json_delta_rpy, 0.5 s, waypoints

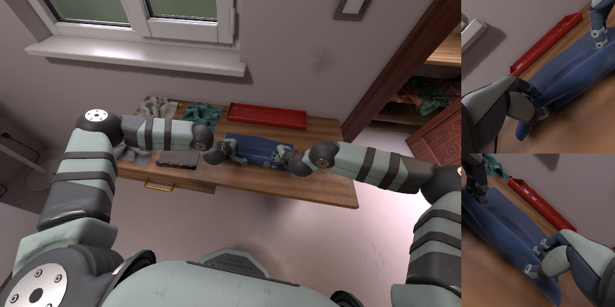R 521 -89 823, 8 21 -97, 100 0 8, 19, tips 13 16 104, 17 42 105, 3 53 107, -11 63 102. L 520 65 822, 9 -21 -97, -100 -1 -9, 18, tips 14 -26 103, 17 -53 104, 3 -61 105, -11 -57 102. Base. Head 10 55. Camera 122 13 1409, 56 10 -82, 17 -98 0

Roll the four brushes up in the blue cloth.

{"right": {"position": {"x": 1.2, "y": -0.1, "z": -0.9}, "rotation": {"roll": 0.0, "pitch": 0.1, "yaw": 0.0}, "grip": 0.00, "thumb": {"thumb_x": 0.1, "thumb_y": 8.9, "thumb_z": -1.1}, "index": {"index_x": 0.0, "index_y": -2.3, "index_z": -0.9}, "middle": {"middle_x": -0.1, "middle_y": -10.4, "middle_z": -2.3}, "ring": {"ring_x": 0.0, "ring_y": -0.1, "ring_z": 0.0}}, "left": {"position": {"x": 1.2, "y": 0.0, "z": -0.9}, "rotation": {"roll": 0.0, "pitch": 0.1, "yaw": 0.0}, "grip": 0.13, "thumb": {"thumb_x": -0.5, "thumb_y": -4.1, "thumb_z": -0.5}, "index": {"index_x": -0.1, "index_y": 0.1, "index_z": 0.0}, "middle": {"middle_x": 0.0, "middle_y": 7.5, "middle_z": -0.6}, "ring": {"ring_x": 0.0, "ring_y": 0.2, "ring_z": -0.5}}, "base": {"forward": 0.7, "left": 0.0, "turn_left": 0.0}}
